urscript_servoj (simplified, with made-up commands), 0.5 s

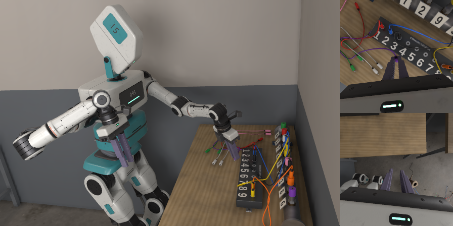R joints 148 89 -118 132 -78 102 -136, 335 -361 1049, 25 0 -97, 0 -100 0, 27. L joints 68 -17 -30 39 4 -103 81, 629 51 884, 19 25 -95, 80 -61 0, 12. Torso joints 340. Base. Camera 1005 -1170 1659, -46 80 -39, 89 45 -11
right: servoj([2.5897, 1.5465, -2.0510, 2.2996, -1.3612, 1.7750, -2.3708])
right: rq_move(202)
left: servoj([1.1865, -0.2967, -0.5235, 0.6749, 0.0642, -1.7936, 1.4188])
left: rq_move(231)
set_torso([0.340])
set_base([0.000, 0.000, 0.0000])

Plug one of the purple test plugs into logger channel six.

right: servoj([2.5894, 1.5469, -2.0512, 2.3000, -1.3615, 1.7741, -2.3707])
left: servoj([1.0718, -0.2208, -0.8607, 0.9304, 0.0551, -1.5619, 1.1459])
left: rq_move(255)
set_base([0.000, 0.000, 0.0001])
